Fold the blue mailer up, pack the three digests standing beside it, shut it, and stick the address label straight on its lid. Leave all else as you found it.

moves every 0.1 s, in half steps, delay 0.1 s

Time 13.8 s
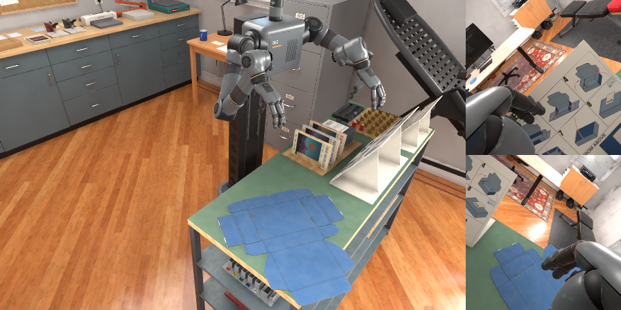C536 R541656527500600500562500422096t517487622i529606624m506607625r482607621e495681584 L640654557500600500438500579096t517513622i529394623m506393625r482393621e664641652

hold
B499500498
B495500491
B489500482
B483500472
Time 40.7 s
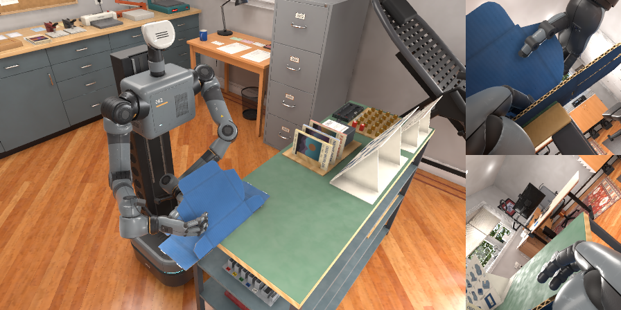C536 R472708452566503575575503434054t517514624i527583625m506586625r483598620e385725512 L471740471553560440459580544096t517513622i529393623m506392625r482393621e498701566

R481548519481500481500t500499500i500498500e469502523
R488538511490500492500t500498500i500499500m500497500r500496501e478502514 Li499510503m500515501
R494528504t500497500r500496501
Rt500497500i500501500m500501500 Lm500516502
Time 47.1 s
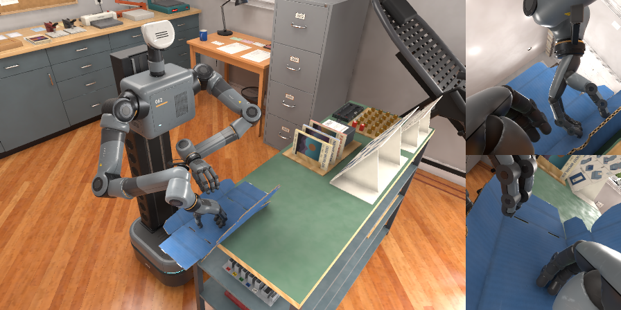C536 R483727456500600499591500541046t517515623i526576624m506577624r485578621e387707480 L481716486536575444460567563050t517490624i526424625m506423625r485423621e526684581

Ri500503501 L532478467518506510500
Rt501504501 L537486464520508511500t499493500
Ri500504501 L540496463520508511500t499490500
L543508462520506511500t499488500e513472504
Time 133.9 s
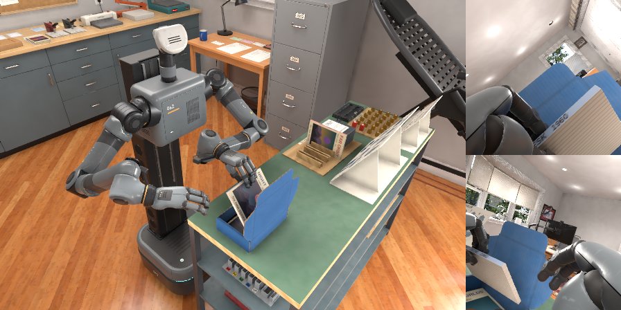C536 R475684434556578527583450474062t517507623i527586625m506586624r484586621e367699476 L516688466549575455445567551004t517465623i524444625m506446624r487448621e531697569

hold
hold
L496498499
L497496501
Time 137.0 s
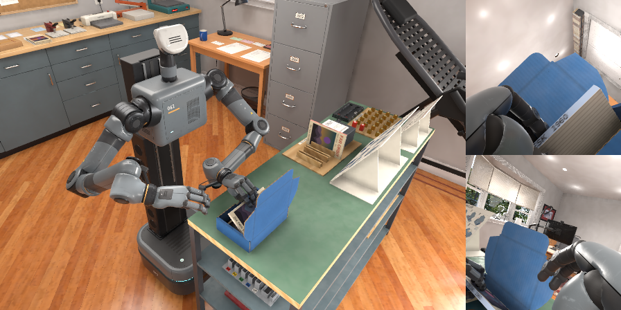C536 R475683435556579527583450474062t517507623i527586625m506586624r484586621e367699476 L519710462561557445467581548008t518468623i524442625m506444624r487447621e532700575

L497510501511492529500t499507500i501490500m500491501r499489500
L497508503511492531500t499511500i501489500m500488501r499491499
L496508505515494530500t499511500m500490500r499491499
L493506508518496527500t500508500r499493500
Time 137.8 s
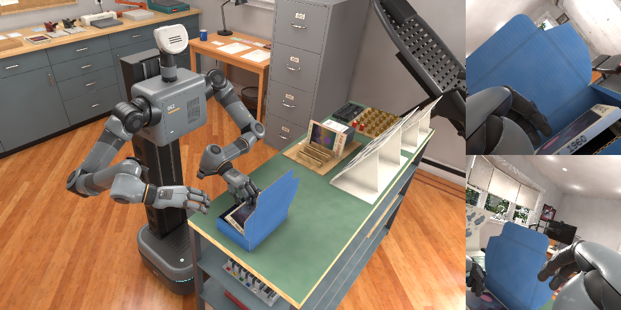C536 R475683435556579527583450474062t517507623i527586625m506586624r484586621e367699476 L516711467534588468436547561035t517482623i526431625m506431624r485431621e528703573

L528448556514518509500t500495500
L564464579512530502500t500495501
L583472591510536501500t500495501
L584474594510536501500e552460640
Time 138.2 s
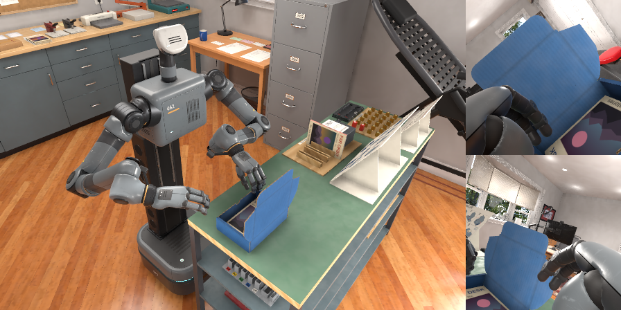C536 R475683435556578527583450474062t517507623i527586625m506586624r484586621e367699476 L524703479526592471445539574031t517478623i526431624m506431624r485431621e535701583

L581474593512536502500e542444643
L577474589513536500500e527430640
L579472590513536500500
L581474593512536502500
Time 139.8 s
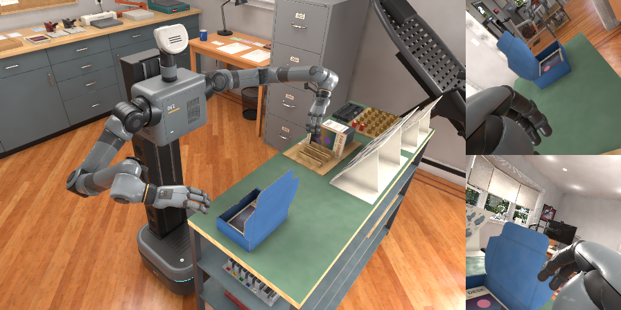C536 R475683435556579527583450474062t517507623i527586625m506586624r484586621e367699476 L596687561502600491550507586029t517476624i526431624m506431624r485431621e544663637

L586522590516538501500
L578520581515534501500e536474424
L545512549510522501500e524470449
L514504520
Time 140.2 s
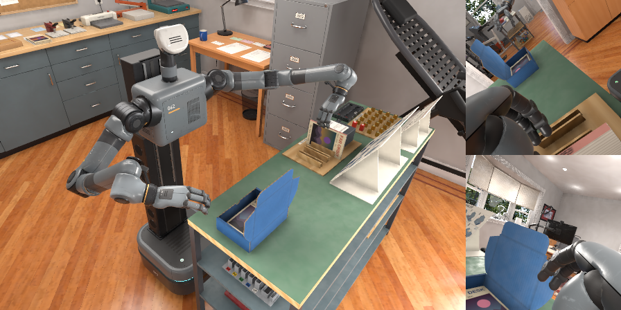C536 R476683435556579527583450474062t517507623i527586625m506586624r484586621e367699476 L611690577500600498568502573029t517476624i526431624m506431624r485431621e551659624

L499504504506502500500
hold
Rt500504500i500498500m500497500r500497500 L498506499t500497500i500501500m500503500r500503500
Rt500510500i499492500m500492500r501492500 L501520498t500495500i500503500m500505500r500505500e499498504
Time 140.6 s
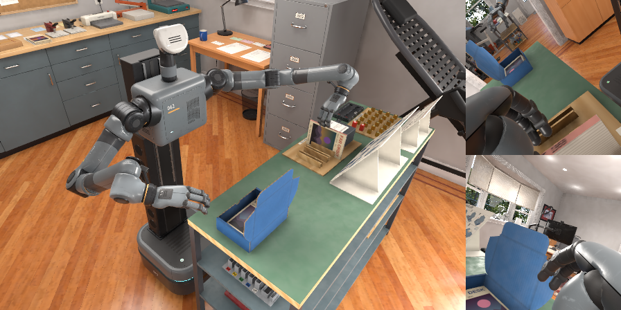C536 R475683435556579527583450474062t517507623i527586625m506585624r484585621e367699476 L611691578500600500569500572028t517475624i526431624m506431624r485432621e551659623

Rt500513500i499488500m500488500r501488500 L501534498t500495500e498500506
Rt500512500i499488500m500488500r501488500 L498540499t500495500i500503500m500505500r500505500e495506509
Rt500506500m500493500r500495500 L498540499503500499500t500495500i500503500m500505500r500505500
Rt500508499i500495499m500498500r500495500 L500524500t500495500i500503500m500505500r500505500
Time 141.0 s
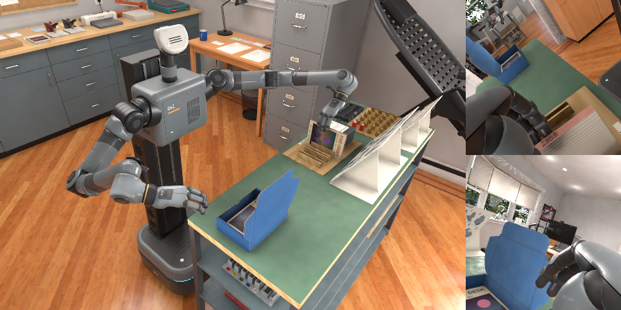C536 R475683435556579527583450474037t517520623i526574625m506573624r485573621e367699476 L611697578500600501569499572018t517470624i525434624m506437625r486437621e550659624

Rt500499500i500498500m500499500 L500508500500500500500t500495500i500503500m500505500r500505500
Rt500502500i500497500m500497500r500497500 Lt500495500i500503500m500505500r500505500
Rt500505499i500496499 Lt500495500i500504501m500505500r500505500
Rt502520495i499489497m500494498 Lt500500499m500500499r500500499
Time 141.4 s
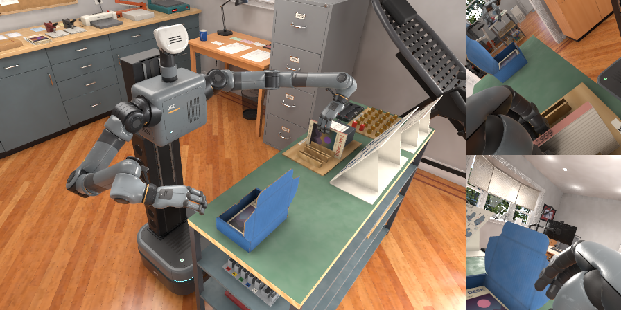C536 R475683435556579527583450474032t517522623i526570625m506571624r485570621e367699476 L611700578500600501569499572010t517466624i525437624m506442625r486442622e550660624

Rt500499500i500499500m500500501 Lt500500499i500505500m500499499r500499499
Rt500506499i500496500m500497500 Li499507499
Rt499490503i500506502m500502501 L500494500i499507500
L498466499t500498500i500501500
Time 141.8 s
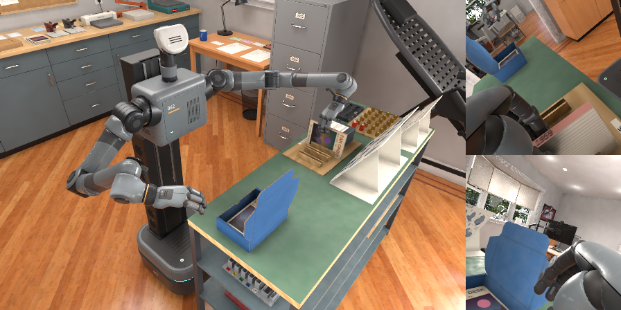C536 R475683435556579527583450474019t517530622i525565624m506568624r485570621e367699476 L611699578500600501569499572009t517467624i524443625m506441624r486441621e550660624

L499436497t502484495i499507497m500504499r500501500
L494426492498496499500t504470488i499514493m500508497r500503499
L485434482496492499500t505463481i498521489m500510495r500505498
L465452461492484499500t505466482m500511494
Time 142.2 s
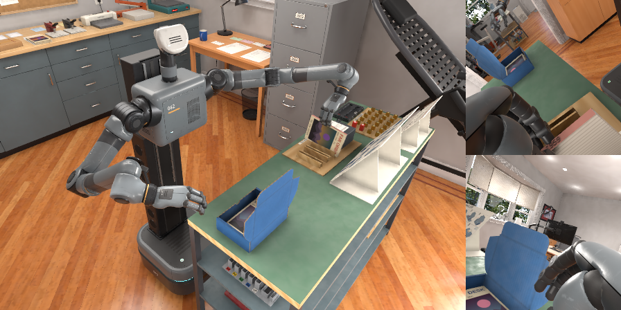C536 R475683435556579527583450474028t517525624i526569625m506569625r485570621e367699476 L610687576500600500568499574005t517463623i524443625m506441625r487443620e551657624

R504496501 L445470439487476500500t506466482i498522489m500513494e475488561
R523486506503504503500 L430482426483472501500t506467483i498523489e469488568
R545476511504510508500 L424484417481468500500e466490562
R558470515505512510500 L424488413481466500500
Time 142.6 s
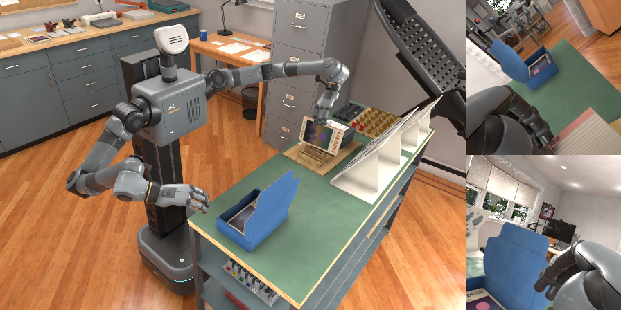C536 R480681436554580526583453471028t517524624i526569625m506569625r485570621e368697472 L596681560503599490550508586004t516462623i524442625m506441625r487444620e544653638

R561468514506512508500 L426488414481466500500
R559468514504514508500 L423488415479466499500
R556468515504514508500 L423488415479468499500
R556468515506512508500 L424490413479468499500
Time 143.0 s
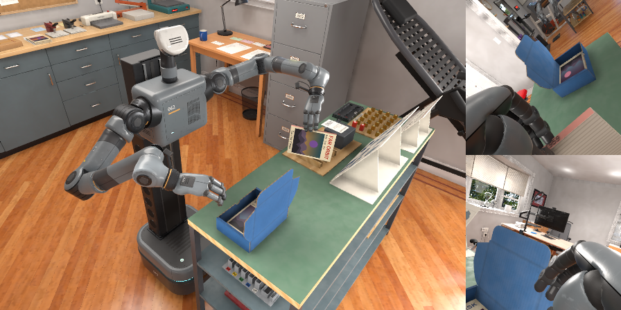C536 R493674439551583524583460461028t517524624i526569625m506569625r485570621e374689462 L580678541508597478528519594004t516462623i524443625m506441625r487444620e537646646

R557470513506512508500 L428494414481468500500e485452508
R551474511504512506500 L435500425483470501500e491464503
R545476511503510505500 L442502434484474499500
R540478512504508506500 L446506440484478499500
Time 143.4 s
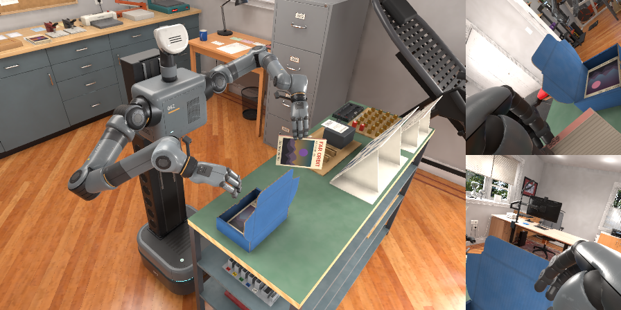C536 R503669441548584524582466454028t517524624i526569625m506569625r485570621e381683457 L567678526513595470509529595004t516462623i524443625m506441625r487446619e535640647

R541478510504508506500 L446504440484478499500
R541480510503508505500 L446508440485478499500
R541478510503508505500 L443510437486478497500
R547474512504510506500 L438514428484474497500
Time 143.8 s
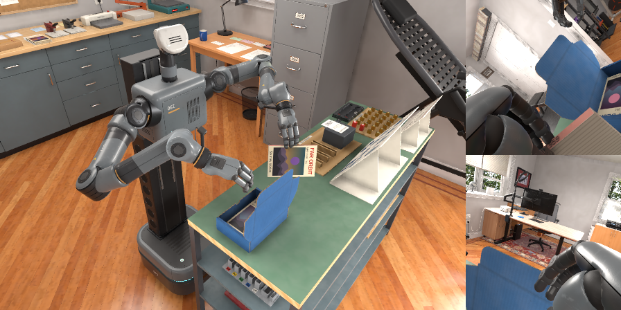C536 R512665443545586523581471448028t517524624i526569625m506569625r485570621e391678452 L556680513519591464493538592004t516462623i524443625m506441625r487446619e540649643

R555470512506512506500 L431516418480468497500m500514492
R557470513506512508500 L424516411479466499500
R557470513506512508500 L423518411480468497500
R556470515506512508500 L420518412482468498500
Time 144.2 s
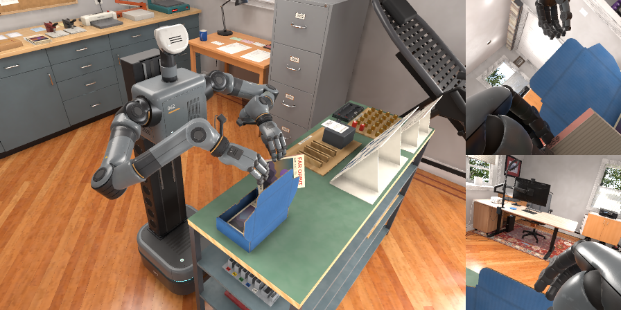C536 R525658446541588523577480439028t517524624i526569625m506569625r485570621e410671447 L539684493530585457471551581004t516462623i524443625m506441625r487446619e546685614

R556470515504512508500 L418520411482466498500
R554480514504510508500 L421522410482468498500
R548498514504508506500 L421524410484468499500e445534357
R537526515 L421524410484468499500e435518362
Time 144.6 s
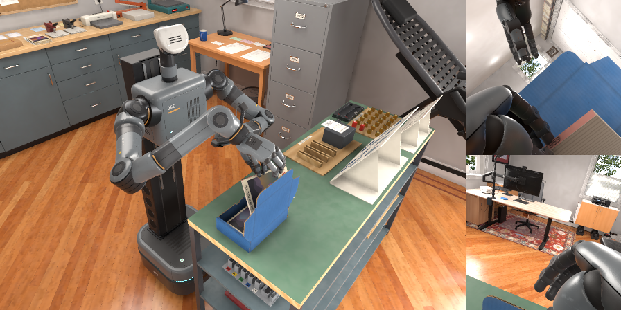C536 R536654449538590523574486434028t517524624i526569625m506569625r485570621e422666447 L525687476541579455455561566004t516462623i524443625m506442624r487447618e540697589

R525542513500502500500 L426518418484472499500t508467483r500499501e432510382
R513532506 L453510452490484499500
L486504487
hold
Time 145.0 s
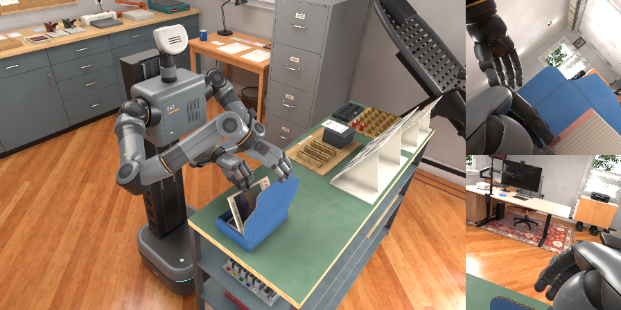C536 R540660451538590523573487432028t517524624i526569625m506569625r485570621e426668449 L513690462550575456446567551004t517462623i524443625m506442624r487446619e527699565

hold
hold
hold
R497498497 L498498499
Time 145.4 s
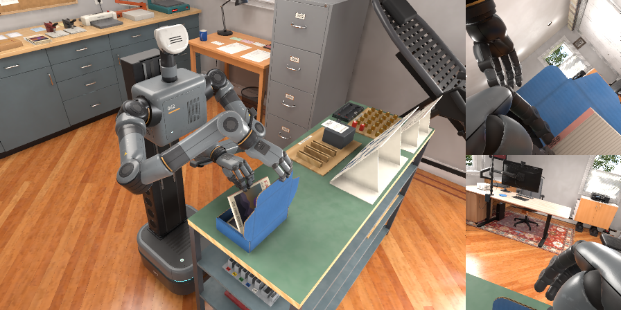C536 R540660451538590523573486433028t517524624i526569625m506569625r485570621e426668449 L513690462549575456446566552004t517462623i524443625m506442624r487446619e527699566

R496498499 L498498499
hold
hold
hold
R504506501 L501502498498498499500
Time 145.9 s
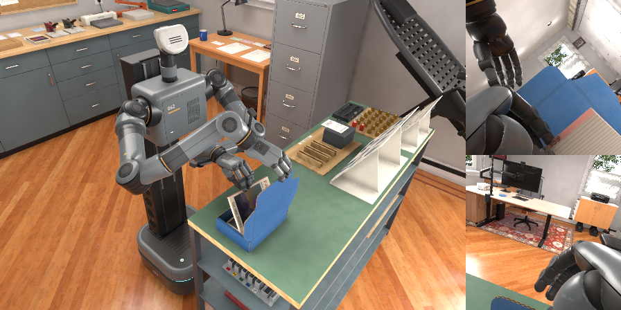C536 R540660451538590523573486433028t517524624i526569625m506569625r485570621e426668448 L513690462549575456446566552004t517462623i524443625m506442624r487446619e527699565

R505510504 L501502496
R505514504 L502504494501496498500
R505514504 L503504492501496496500
R505514504 L503506491502494494500
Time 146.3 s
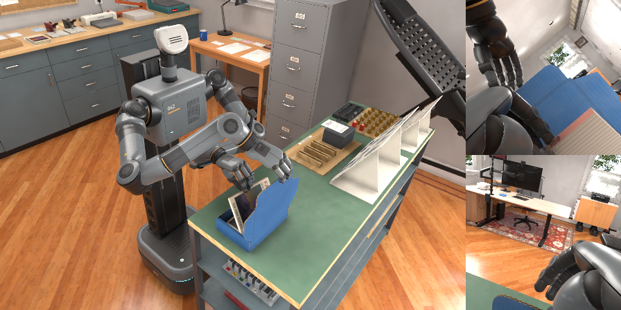C536 R541662451538590523573487433028t517524624i526569625m506569625r485570621e426670449 L514691461551574457445567550004t517462623i524443625m506442624r487446619e526699564

R505514504 L506508489502492494500
R506514502 L506508487502492494500
R506512502 L506508487500494494500
R505512504 L508512490
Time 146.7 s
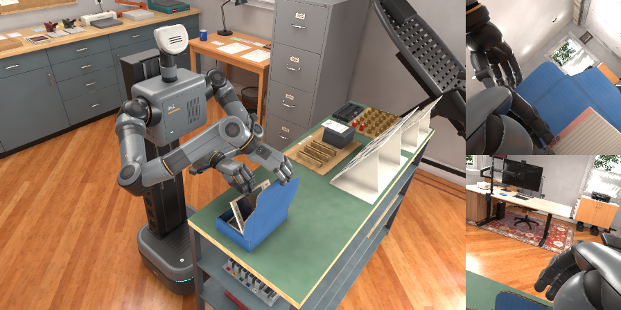C536 R542665452538590523573486433028t517524624i526569625m506569625r485570621e426671449 L515693459557573461446568548003t517462623i524443625m506442624r487446619e524698561

R506514506 L510516491497498495500
R506514506 L509516492496500494500
R505514504 L506514494496500494500
R505514504 L505516497495500496500
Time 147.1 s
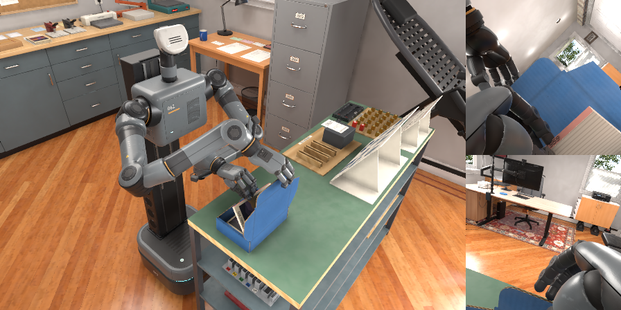C536 R543668453538590523573487433028t517524624i526569625m506569625r485570621e427672450 L517695457559570460447571547003t517462623i524443625m506443623r487446619e524698561

R505512504 L503516499497500497500
R504508501 L504510499499500497500
hold
L502504501
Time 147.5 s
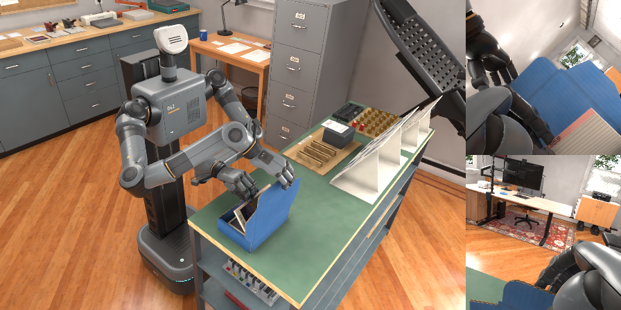C536 R544670453538590523573486433028t517524624i526569625m506569625r485570621e427673450 L517698456562567459450574545003t517462623i524443625m506443623r487446619e524699562

hold
R502500501
Lm500512495r500501500
R504500501
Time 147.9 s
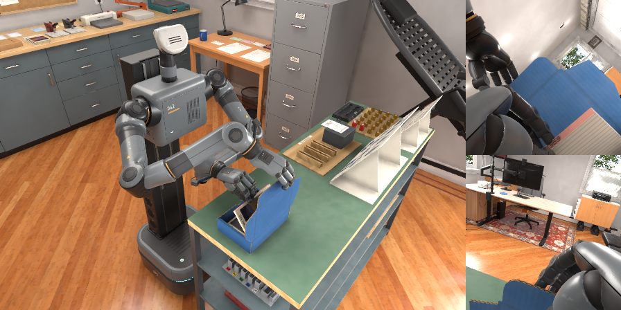C536 R544670454538590523573486433028t517524624i526569625m506569625r485570621e427673450 L517698457562567459450574545003t517462623i524443625m506443623r487446619e524699562

R506502502
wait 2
R502500501
hold
Rt500504500i500497500m500498500r500497500 Lt506468484i498524488r500501500
R503500499t500507500i499495500m500495500r501494500 L504498499
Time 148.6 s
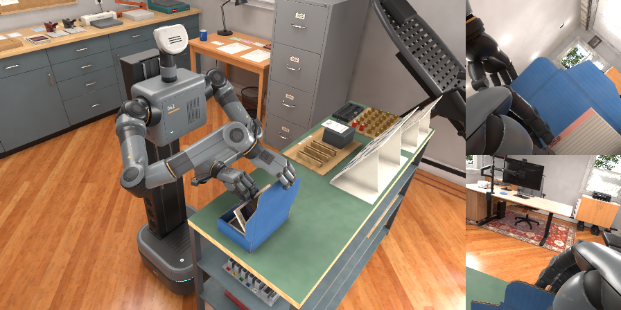C536 R545670454538590523573486433028t517524624i526569625m506569625r485570621e428673450 L517698457562567459450574545003t517462623i524443625m506443623r487446619e524699562

R505500497i499494500 L506496500
R508500496t500505500i499494500m500495500r501494500 L507496498
R508500496t500505500i499494500m500495500r501494500 L507498498
Rt500504500i499494500m500495500r501494500 L505502497497500501500
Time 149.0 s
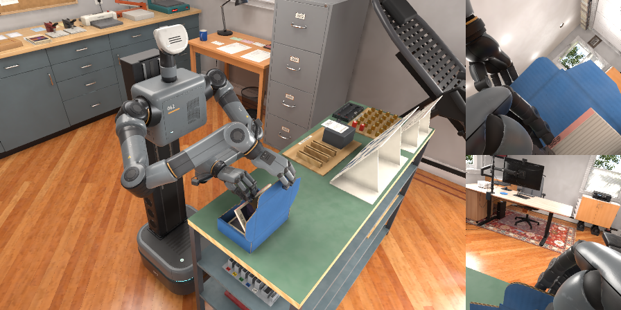C536 R546670453538590523573486433017t517531624i525563625m506564625r486564621e428673450 L518697456562567459450574545003t517462623i524443625m506443623r487447619e524699562

Rt500505500i499494500m500495500r501494500 L505504497e506494500
Rt500505500i499494500m500495500r501494500 L503506499497502497500e506496502
Rt500505500i499493500m500495500r501494500 L499510502496502494500e503500505
Rt500505500m500495500r500495499 L497512503493500496500
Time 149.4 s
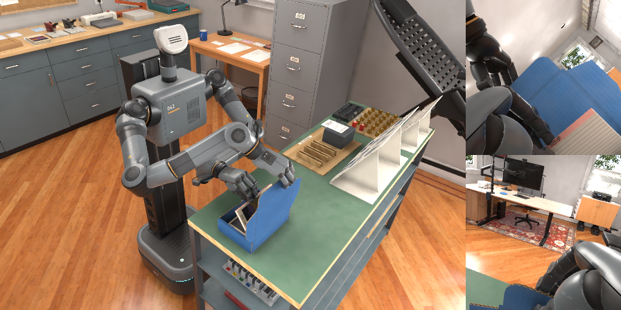C536 R546670453538590523573486433003t517537624i524556625m506558625r487555622e429673451 L518698456563566458451575544003t517462623i524443625m506443623r487447619e525698562

Rt500501500i500498499m500495500 L494512504493500496500
Rt501507497i499493497m500499499
Rt502522491i499486494m500496497r500497499
R503502499t505536481i498480490m500493495r500496498
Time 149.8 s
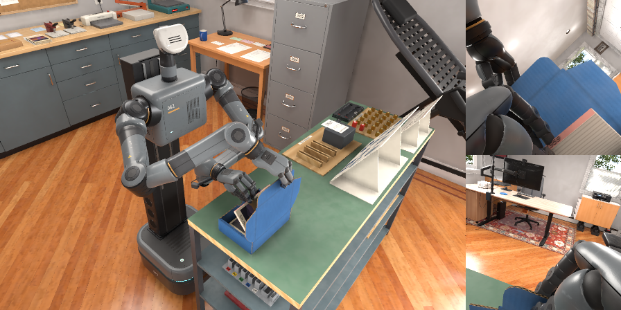C536 R546670453538590523573486433000t517536624i524552625m506553624r487552621e429673451 L517699457565562456453578541003t517462623i524443625m506443623r487447619e525699563

Rt506540478i498479489m500492495r500496498
Ri498478489m500492496r500496498
Rt506538480 Lm500511495r500501500
hold
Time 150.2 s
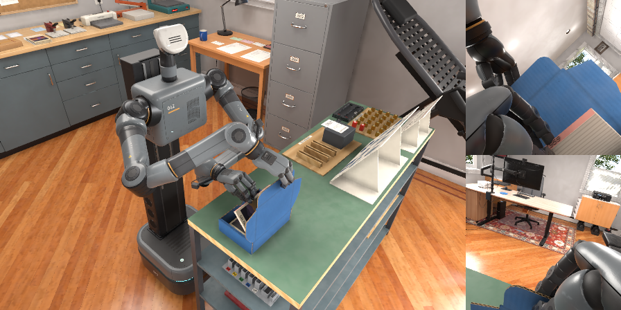C536 R546670453538590523573486433000t516539623i524552625m506552623r487552621e429673451 L518699457565562456453578541003t517462623i524443625m506443623r487447619e525699563

R499500497i498476488 L501502498
hold
hold
hold
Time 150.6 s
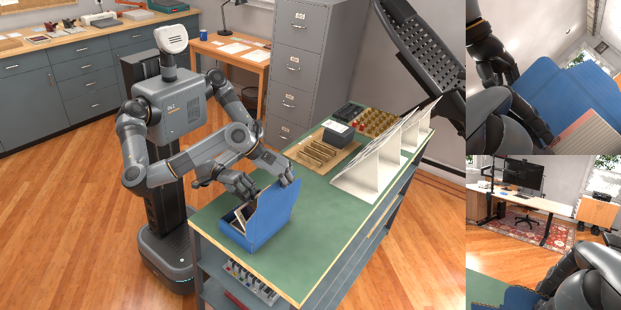C536 R546670453538590523573486433000t516540623i524553626m506553623r487552621e429673451 L518699457565562456453578541003t517462623i524443625m506443623r487448619e525699563

L501502498t503481493i499514495m500506498
Lt500498500i500501500m500501500
Lt500501500i500499500m500499500r500499500
Lt500501500i500498500m500498500r500498500
Lt500501499i500498499r500497500
Lt501502500i500498500m500497500r500496500
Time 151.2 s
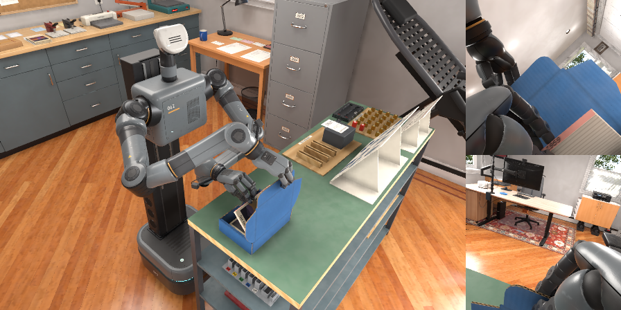C536 R546670453538590523573486433000t516540623i524553626m506553623r487552621e429673451 L517699457564562456453578541008t516465623i525441625m506441624r487447619e525699563

Lt501508500i501492500m500491501r499490501
Lt501511500i501491500m500488500r499483502
Rt507537480i498475488r500495498 Lt500509500m500492501r499485502
Lt500506500m500498500r499492501
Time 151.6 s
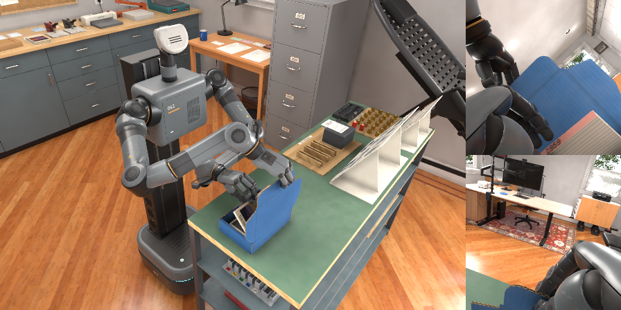C536 R546670453538590523573486433000t516540623i524553626m506553623r487552621e429673451 L518700457564563456453578541025t517474623i525433625m506431624r486435620e525699563

Lr500499501
hold
hold
Lt500499500
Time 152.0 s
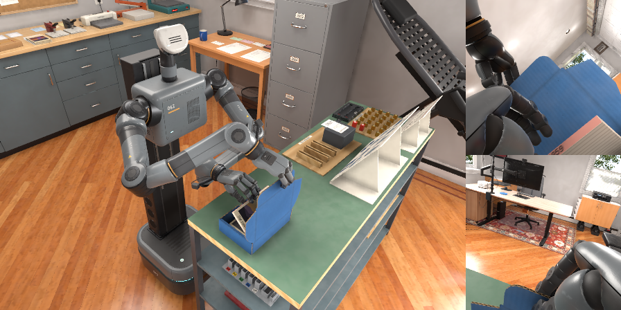C536 R546670453538590523573486433000t516540623i524553626m506553623r487552621e429673451 L518700457564563456453578541031t517478623i526431625m506431624r485431621e525699563

L500502500
L503506499501502504500t500498500
L503512497504506508500
L503520499505506510500t500498500
L502526501502506511500t500498500
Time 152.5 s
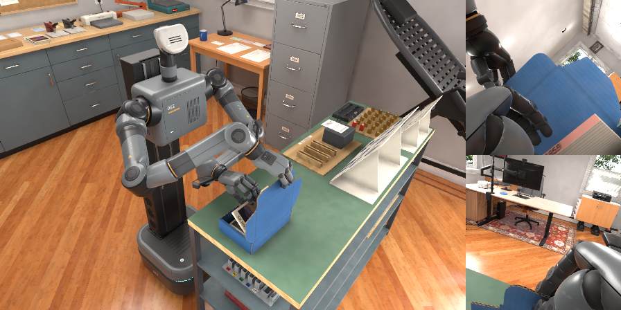C536 R546670453538590523573486433000t517540623i524553626m506553623r487552621e429673451 L518702456560567455450574545030t517477623i526431625m506431624r485431621e525700564

L501528503502506511500t500498500
L499528504505506510500
L496526505503506509500t500498500
L494522504503506509500
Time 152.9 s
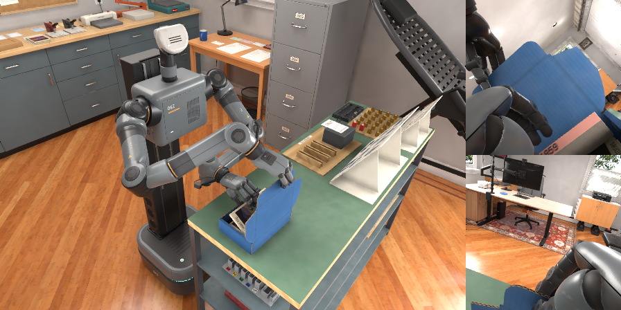C536 R546670453538590523573486433000t517540623i524553626m506553623r487552621e429673451 L518708457553572454447570548029t517476624i526431625m506431624r485431621e525702567

L494518506505504510500e504502508
L494512506507502511500
L492508506512500515500
Rt508536480m500491495r500494497 L492504506517500518500
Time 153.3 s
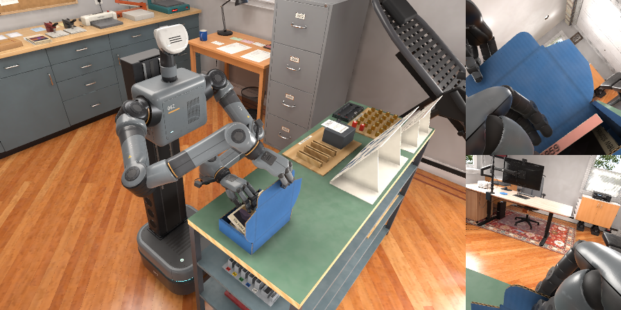C536 R546670453538590523573486433000t517540623i524553626m506553623r487552621e429673451 L516712459544579458442561553028t517475624i526431625m506431624r485431621e525703569

L491500508519500519500
L489486513517502518500
L492460518513502517500
L510448527501506515500
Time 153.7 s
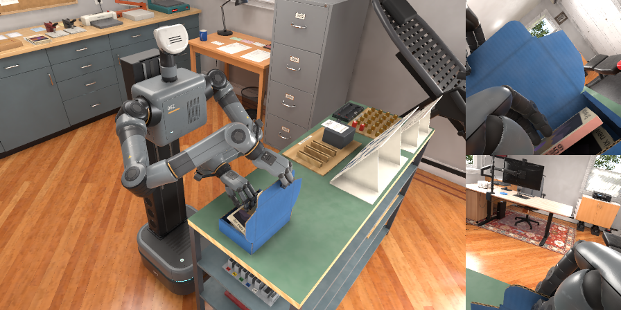C536 R546670453538590523573486433000t517539623i524552626m506553623r487552620e429673451 L514710461534588467435547560028t517475624i526431625m506431624r485431621e524704568

L544462538482516515500t500501500e542504575
R500502500494500494500 L574478548470522515500e553506624
R500508500481502481500 L588482553463524515500e544504644
R497514501474502472500 L586482552461524514500e528498642
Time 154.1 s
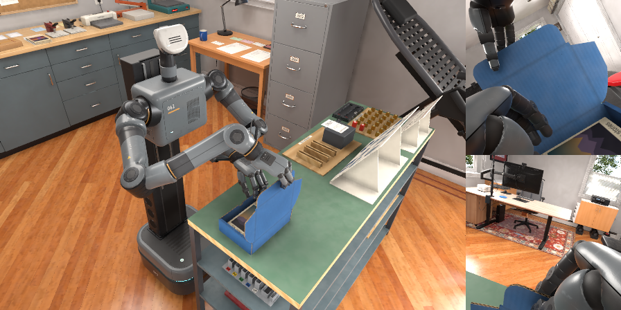C536 R546670452544588517571477433000t517539623i524553626m506552623r487551620e426675451 L526702470516584448438550561028t517475624i526431625m506431624r485431621e533704590

R492516506470500469500 L585480550461524514500e513492637
R492520506470500471500 L585482548461524514500e497490621
R492522506472500471500 L588484546463524515500
R494526504472500470500 L589486543463524515500
